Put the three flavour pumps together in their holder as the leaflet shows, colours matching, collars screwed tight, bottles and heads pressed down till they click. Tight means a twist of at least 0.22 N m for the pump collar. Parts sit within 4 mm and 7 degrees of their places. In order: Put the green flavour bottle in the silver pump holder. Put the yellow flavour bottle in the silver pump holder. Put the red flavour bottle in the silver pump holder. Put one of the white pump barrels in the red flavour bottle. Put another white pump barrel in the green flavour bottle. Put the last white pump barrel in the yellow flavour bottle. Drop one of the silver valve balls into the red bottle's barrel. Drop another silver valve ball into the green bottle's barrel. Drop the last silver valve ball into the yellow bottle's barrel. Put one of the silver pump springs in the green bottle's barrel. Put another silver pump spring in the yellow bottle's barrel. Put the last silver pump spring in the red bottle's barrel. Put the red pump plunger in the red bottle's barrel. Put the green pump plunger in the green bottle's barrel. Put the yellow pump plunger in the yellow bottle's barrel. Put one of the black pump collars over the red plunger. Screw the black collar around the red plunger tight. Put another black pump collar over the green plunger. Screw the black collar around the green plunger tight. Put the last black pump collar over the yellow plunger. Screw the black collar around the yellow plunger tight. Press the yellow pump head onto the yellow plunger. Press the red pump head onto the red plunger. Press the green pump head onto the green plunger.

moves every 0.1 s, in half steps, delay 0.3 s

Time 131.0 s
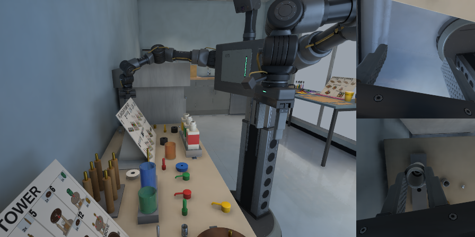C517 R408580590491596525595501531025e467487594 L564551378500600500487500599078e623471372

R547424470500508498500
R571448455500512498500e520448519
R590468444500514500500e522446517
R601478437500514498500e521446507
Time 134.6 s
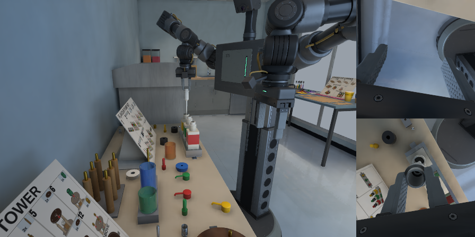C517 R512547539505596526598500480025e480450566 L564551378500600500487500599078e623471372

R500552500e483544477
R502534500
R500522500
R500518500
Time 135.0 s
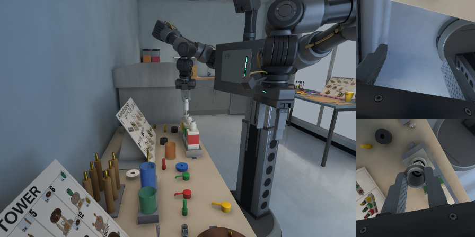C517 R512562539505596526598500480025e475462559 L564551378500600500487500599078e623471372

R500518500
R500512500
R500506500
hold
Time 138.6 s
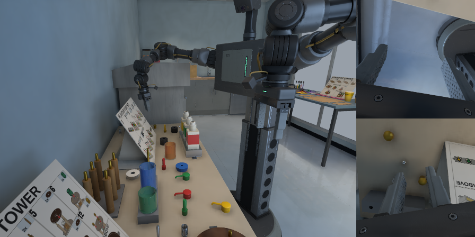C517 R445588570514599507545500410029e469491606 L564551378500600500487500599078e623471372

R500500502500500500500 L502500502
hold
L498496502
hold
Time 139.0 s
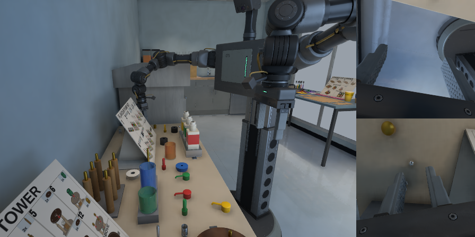C517 R442601573514599506539500408029e469499605 L564551377500600500487500599078e623471372

hold
R487486494500500502500
R473470490
R462456485497500504500 L500500500
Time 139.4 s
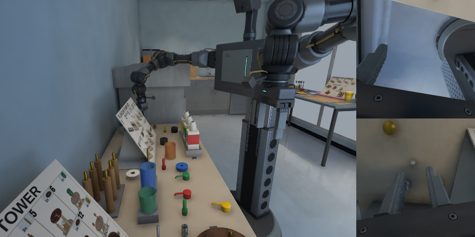C517 R441601573514599506539500408029e469499605 L564550377500600500487500599078e623470372

R462446483
R470428482497500506500
R484412484497500510500
R497404490494500515500
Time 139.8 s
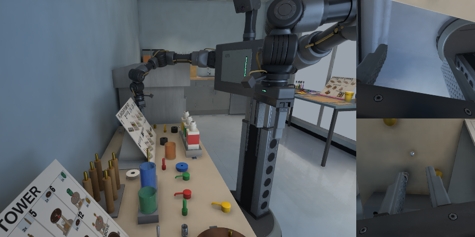C517 R436594571512599505539500408029e468495602 L563550378500600500487500599078e623470372

R505404493494500515500
R507426495496500512500
R503452494497500506500
R501478496
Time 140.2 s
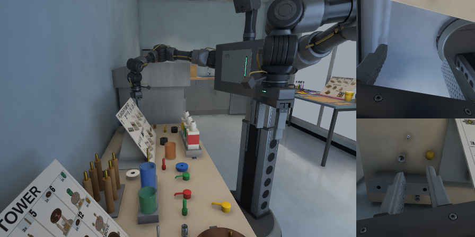C517 R433576568504600502539500408029e471484608 L564550377500600500487500599078e623470372

hold
hold
hold
R516500490500506502500
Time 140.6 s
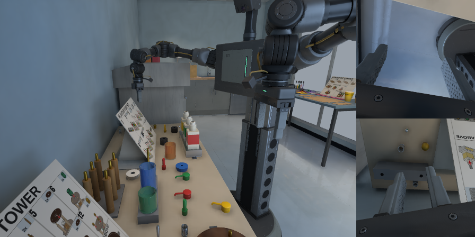C517 R434567567500600500539500408029e472481611 L564550377500600500487500599078e623470372

R532502476500514502500e500494498
R555502455500524500500e499486490
R573502437500534500500e497482479
R586502429500540500500e494488473
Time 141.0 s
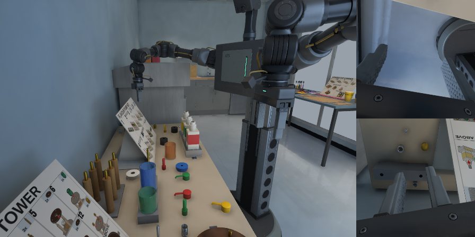C517 R435567566499600500536500407029e473481611 L564550378500600500487500599078e623470372

R588504429500540500500e490494468
R588504429498540498500e488500458
R589504427498542498500e487494450
R589504427498542498500e489480434
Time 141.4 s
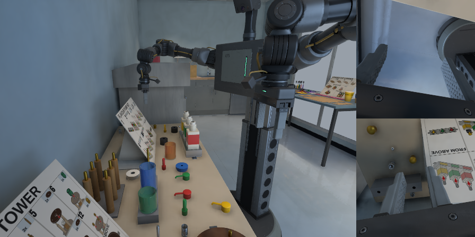C517 R450568553499600500513501401029e471478606 L564550377500600500487500599078e623470372

R591504426500542500500e489480422
R589504427500540500500e492486414
R589504427500540498500
R586502429500540498500
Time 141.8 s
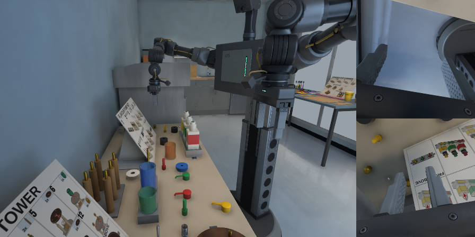C517 R469569539499600500484500401029e469475592 L563550378500600500487500599078e623470372

R589504427498542498500
R588504429498542500500
R589504427500542500500
R588504429500540500500e524496384
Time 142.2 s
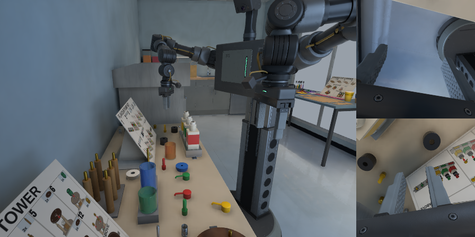C517 R487570524499600501457500410029e468475573 L564550378500600500487500599078e623470372

R588504429498540498500e531496389
R582502434498538498500
R570502443500534498500
R550502458500524500500
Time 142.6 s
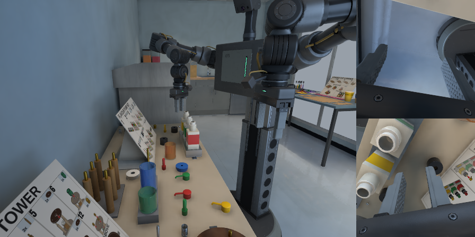C517 R505571509499600500433500426029e473474549 L564550377500600500487500599078e623470372

R532502474500516500500
R516500488
hold
hold
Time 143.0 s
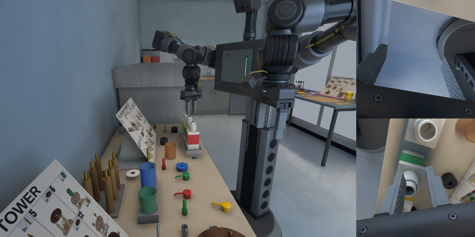C517 R518571498499600501419500442029e479475535 L564550377500600500487500599078e623470372

hold
hold
hold
R498500500
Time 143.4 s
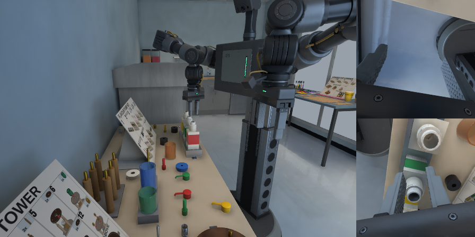C517 R519571498500600500417500444029e479475534 L564550378500600500487500599078e623470372

R498500500
hold
hold
B500500497
B500500490
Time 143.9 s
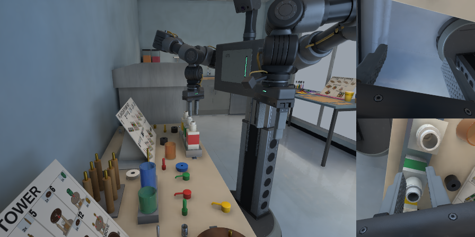C517 R519571498500600500417500444029e479475534 L564550378500600500487500599078e623470372

B500500478
B500500466
L495498503 B500500455
R497500504 B500500445
B500500437
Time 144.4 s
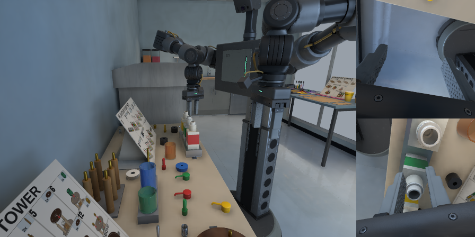C517 R518571501500600501415500447029e480475541 L558551379500600500491500600078e614470371

R500500502 L498500502 B500500430
B500500424
B500500420
L499498504 B500500418
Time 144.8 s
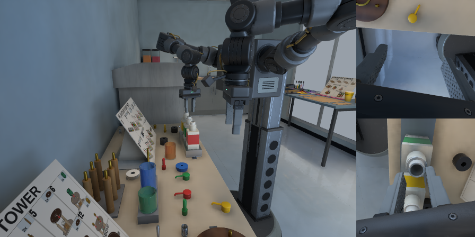C517 R515571516500600501408500462029e484475563 L534550389500600500507500600078e586470372

B500500418
R502500502 B500500419
B500500423
B500500427
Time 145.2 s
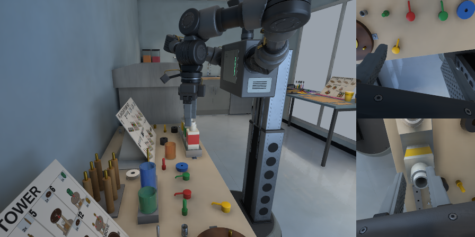C517 R514571537500600501401500484029e495475590 L503550410500600500530500595078e550470381

B500500434
B500500442
L502500498 B500500452
L503500496 B500500462
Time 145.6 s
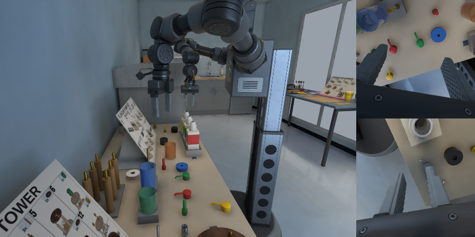C517 R519571557500600500400500506029e511475612 L480550435500600500550500586078e520470396

R501498496 B500500472
B500500484
R498500498 L501500496 B498500495
B490500500
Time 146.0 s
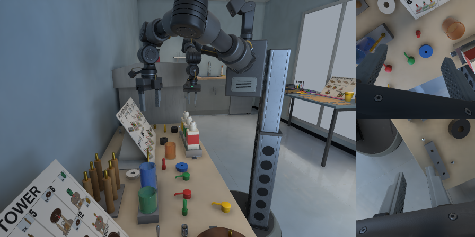C517 R523571568500600500402500519029e522475623 L469550452500600500561500579078e505470406

B477500501
B464500501
R510496497500500502500 L512494498 B452500501
B444500500
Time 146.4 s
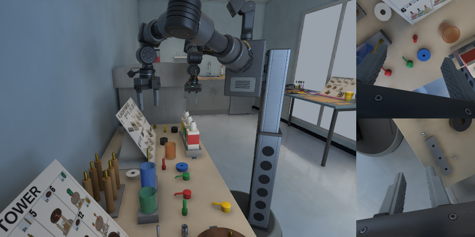C517 R525572568501600500402501521029e527476622 L469551453500600500563500578078e508470406

B438500500
B434500500
B434500500
B436500500
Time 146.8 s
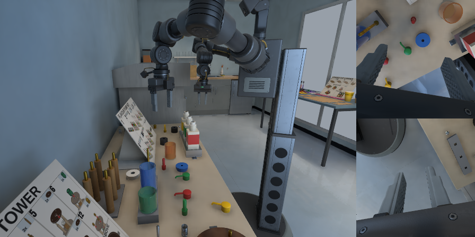C517 R546571561500600500402500521029e548476614 L490550446500600500563500578078e529470398

B441500500
B448500500
R498500502 B459500500
B471500500
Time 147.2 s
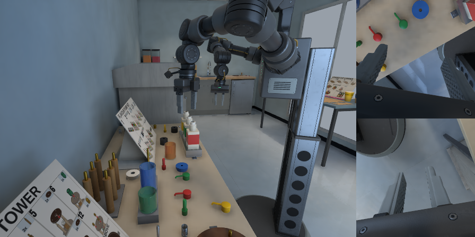C517 R571571552500600500402500521029e573476606 L515550437500600500563500578078e554470389

B484500500
B495500504
B500500514
B501500529
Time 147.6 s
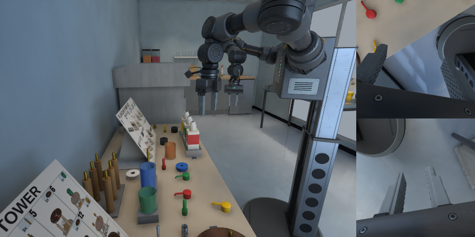C517 R587571546500600500402499521029e585475601 L531550431500600500563500578078e567471385

L503500496 B500500545
R505498493 B500500557
L505500493 B500500566
L503500496 B500500572
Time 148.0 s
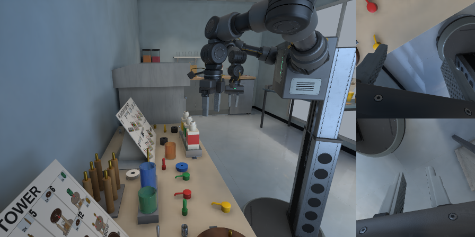C517 R584571543500600500401500516029e578475595 L534550425500600500558500581078e576470378

R498500502 B500500575
B500500573
B500500568
B500500560
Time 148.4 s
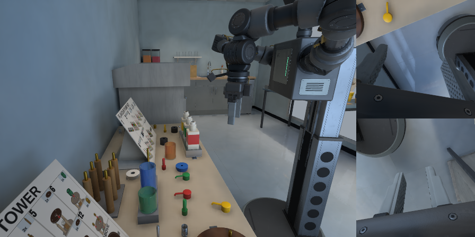C517 R579571525500600500400500496029e562476575 L553550399500600500541500591078e604471361

B500500549
B500500535
L495498503 B500500519
R497500506 L495498505
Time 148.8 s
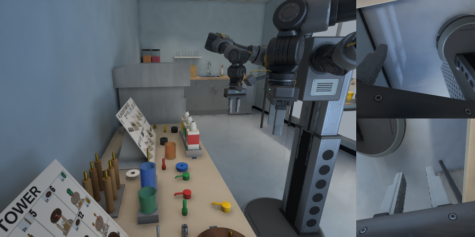C517 R577571507500600500403500477029e552475555 L576550380500600500523500597078e631471353

hold
hold
L500500500
R502500498
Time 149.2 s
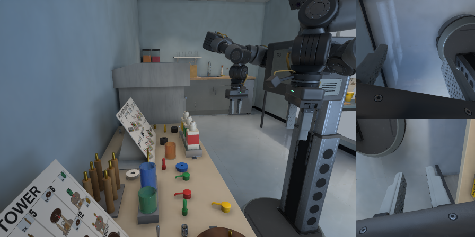C517 R577571503500600500404500472029e550475551 L581550376500600500519500598078e636471352

hold
hold
hold
R492508517
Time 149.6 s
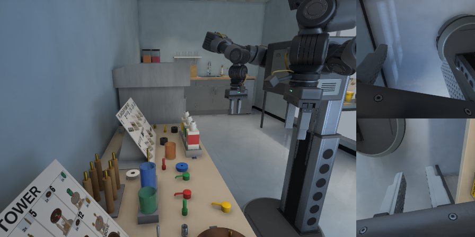C517 R577571504500600500404500473029e550475551 L581550376500600500519500598078e635471352

R481516536
R465530564
R450540586
R442548599
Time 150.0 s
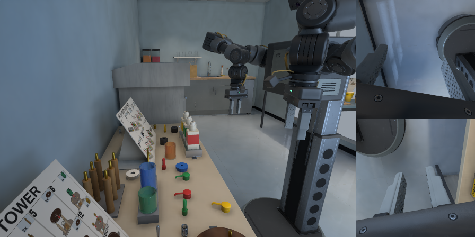C517 R576572506500600500404500473029e549477555 L581550376500600500519500598078e635471352

R438548600
R432548596e507534610
R429548591e513530599
R426548587
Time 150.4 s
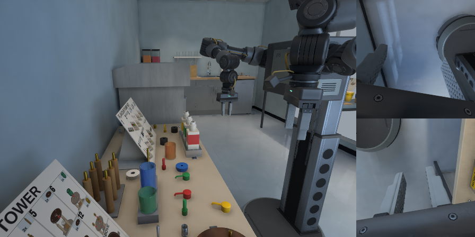C517 R565580523500600500404500472029e547485577 L581550376500600500519500598078e635471352

R422548582
R416550579
R413548577
R411546573
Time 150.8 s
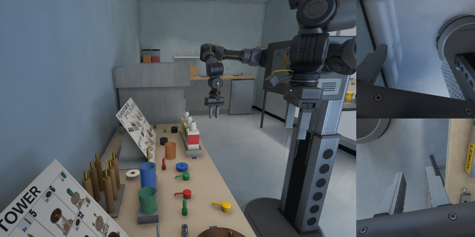C517 R550591541500600500404500472029e550492596 L581550376500600500519500598078e635470352

R410546566e506522517
R413546557
R423542546
R443532531
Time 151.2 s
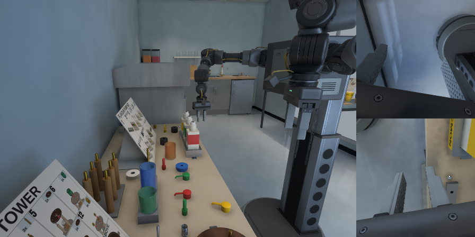C517 R532601557501600500404501472029e553498604 L581550376500600500519500598078e635470352

R464520515
R485510506
hold
hold
